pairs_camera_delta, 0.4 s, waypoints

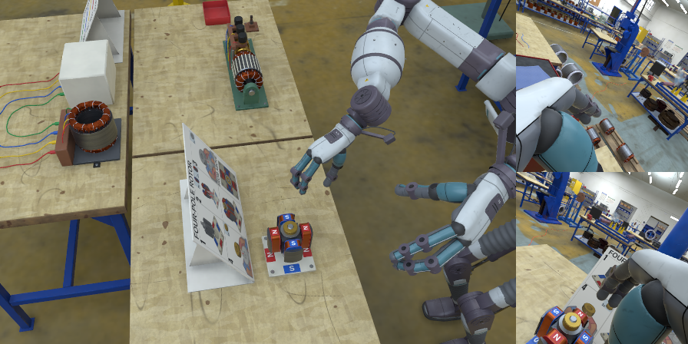R 153 31 1302, -24 80 56, -84 11 -52, 71, tips 21 12 153, 33 103 155, 9 104 155. L 250 88 832, -83 19 52, 21 -76 61, 119, tips 21 14 152, 30 -130 154, 6 -130 154. Base. Camera 1267, 0 -65 -76

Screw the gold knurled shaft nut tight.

R: position x=+32 y=-34 z=+10 rotation rx=-7.3 ry=-5.9 rz=+3.2 grip=+1 thumb thumb_x=+0 thumb_y=+0 thumb_z=+0 index index_x=+1 index_y=+1 index_z=+0 middle middle_x=+0 middle_y=+0 middle_z=+0 | L: position x=+0 y=+1 z=+0 rotation rx=+0.0 ry=-0.1 rz=-0.1 thumb thumb_x=+0 thumb_y=+0 thumb_z=+0 | base forward=+0 left=+0 turn_left=+0.0
